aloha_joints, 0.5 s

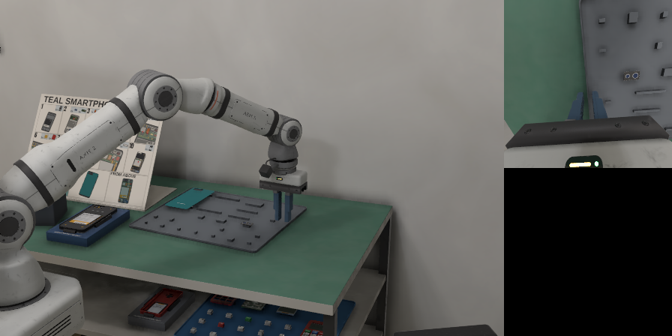R joints 31 55 62 0 63 -28, 658 -357 839, 0 0 -100, 4 100 0, 16. Torso joints 432. Base. Camera -952 -996 1539, 87 39 -31, 41 -91 -1
[0.538, 0.968, 1.078, 0.000, 1.100, -0.495, 0.14, 0.432, 0.000, 0.000, 0.000]

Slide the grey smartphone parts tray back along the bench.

[0.537, 0.976, 1.085, -0.001, 1.082, -0.494, 0.14, 0.432, 0.000, 0.000, 0.000]
